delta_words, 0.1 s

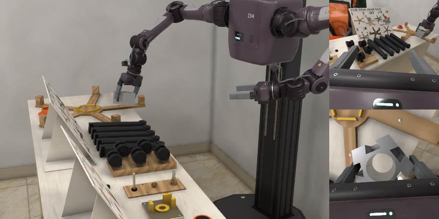R -197 643 2183, -32 95 4, 68 20 70, 105. L 262 455 1598, -93 15 34, 34 2 94, 110. Base. Camera 735, 0 31 95, 100 0 0

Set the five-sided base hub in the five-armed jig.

R right 8 up 4 near 2 tipnear 4 cw 9 close 12 L right 0
